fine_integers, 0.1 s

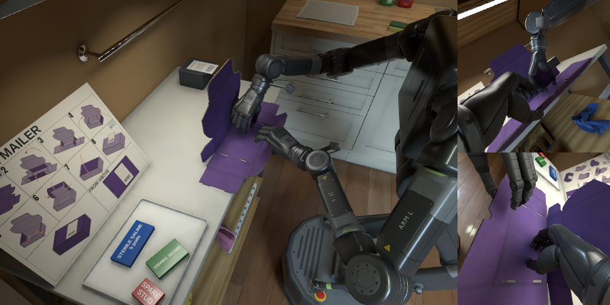R 500 -40 840, 3 -7 -100, 35 93 -5, 27, tips 15 27 124, 21 69 125, 4 68 125, -13 68 121, -27 70 109. L 408 48 872, 56 -35 -75, -64 39 -66, 36, tips 15 -18 125, 21 -69 125, 4 -68 125, -12 -69 122, -27 -71 109. Base. Camera 290 770 1539, 23 -67 -70, -94 -35 2
50039,-3994,83986,5538,30443,-990,2653,1518,2679,12426,2060,6890,12519,384,6773,12516,-1256,6828,12129,-2726,7032,10946,40844,4751,87248,-13041,23245,-8816,3571,1462,-1765,12494,2085,-6858,12508,406,-6813,12486,-1241,-6938,12197,-2720,-7119,10925,0,0,0

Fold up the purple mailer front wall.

49767,-4093,83051,5520,30517,-1223,3282,1447,2648,12446,2216,8054,12746,385,6791,12522,-1256,6825,12132,-2733,7089,10940,43119,4707,88196,-14669,24391,-6858,2053,1560,-3059,12346,2083,-6871,12510,405,-6818,12483,-1243,-6935,12200,-2714,-7107,10924,-4,-10,0
